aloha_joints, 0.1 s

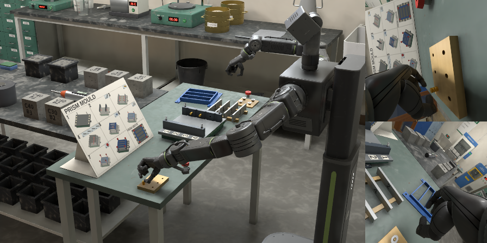R joints 84 79 -80 98 87 -57 4, 533 -404 956, 0 0 -100, 97 26 0, 11, tips 14 23 91, 14 56 91, 6 37 63, -8 34 56, -18 32 50. L joints 58 88 -85 104 11 -29 25, 507 519 834, 37 64 -67, -87 50 0, 11, tips 15 -23 91, 15 -56 92, 6 -37 62, -8 -34 55, -18 -33 50. Torso joints 655. Base. Camera -427 1887 1815, 44 -80 -41, -88 -48 -1
[1.007, 1.534, -1.486, 1.820, 0.197, -0.510, 0.436, 0.14, 0.015, -0.023, 0.091, 0.015, -0.056, 0.092, 0.006, -0.037, 0.062, -0.008, -0.034, 0.055, -0.018, -0.033, 0.050, 1.473, 1.381, -1.400, 1.707, 1.518, -1.003, 0.072, 0.13, 0.014, 0.023, 0.091, 0.014, 0.056, 0.091, 0.006, 0.037, 0.063, -0.008, 0.034, 0.056, -0.018, 0.032, 0.050, 0.655, 0.000, 0.000, 0.000]

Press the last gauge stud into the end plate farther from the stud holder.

[0.987, 1.517, -1.494, 1.807, 0.144, -0.515, 0.487, 0.13, 0.015, -0.024, 0.091, 0.015, -0.055, 0.092, 0.006, -0.037, 0.062, -0.008, -0.034, 0.055, -0.017, -0.033, 0.050, 1.473, 1.381, -1.400, 1.707, 1.518, -1.003, 0.072, 0.14, 0.015, 0.023, 0.091, 0.014, 0.055, 0.092, 0.006, 0.037, 0.062, -0.008, 0.034, 0.055, -0.018, 0.032, 0.050, 0.655, 0.000, 0.000, 0.000]
